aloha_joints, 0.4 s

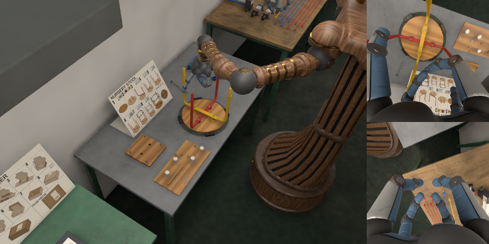R joints 83 86 -83 117 90 -98 98, 540 -486 388, 0 0 -100, 43 -90 0, 40, tips 0 -30 179, 30 0 179, 0 30 179, -29 0 178. L joints 67 97 -100 111 93 -78 14, 616 387 314, -1 0 -100, -87 50 0, 8, tips 0 13 163, 122 0 174, 0 -14 163, -121 0 175. Torso joints 378. Base. Camera -42 1617 1579, 35 -55 -75, -84 -54 1
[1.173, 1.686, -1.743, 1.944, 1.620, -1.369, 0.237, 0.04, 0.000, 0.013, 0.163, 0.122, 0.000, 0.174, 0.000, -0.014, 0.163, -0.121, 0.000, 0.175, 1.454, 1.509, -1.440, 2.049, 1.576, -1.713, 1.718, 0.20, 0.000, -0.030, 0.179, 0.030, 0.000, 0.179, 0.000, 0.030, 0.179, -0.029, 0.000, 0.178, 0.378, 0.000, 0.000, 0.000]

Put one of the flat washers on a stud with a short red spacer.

[1.080, 1.587, -1.864, 1.939, 1.479, -1.284, 0.347, 0.00, 0.000, 0.010, 0.161, 0.122, 0.000, 0.174, 0.000, -0.009, 0.159, -0.122, 0.000, 0.175, 1.454, 1.514, -1.433, 2.049, 1.583, -1.717, 1.718, 0.20, 0.000, -0.030, 0.179, 0.030, 0.000, 0.179, 0.000, 0.030, 0.178, -0.029, 0.000, 0.178, 0.374, 0.000, 0.000, 0.000]
